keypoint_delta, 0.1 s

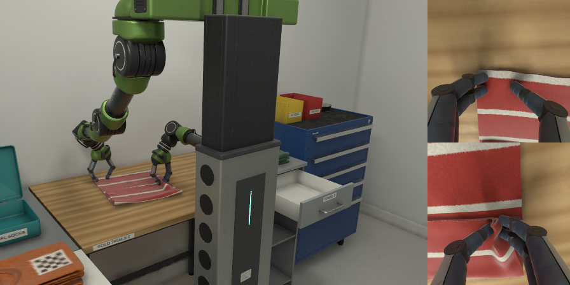R -211 672 1635, 2 100 1, 86 -3 50, 2, tips 0 -13 147, 12 7 148, -12 5 148. L -493 678 1676, -2 100 -1, 87 2 50, 33, tips 0 26 144, 12 -25 146, -12 -24 146. Base. Camera 1497, 1 28 96, 100 -3 0

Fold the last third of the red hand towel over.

R499501500505499502497500498t500522489i500484491m500482491 L500503499496500497504500502t500499501i500502500m500501501 B500500500
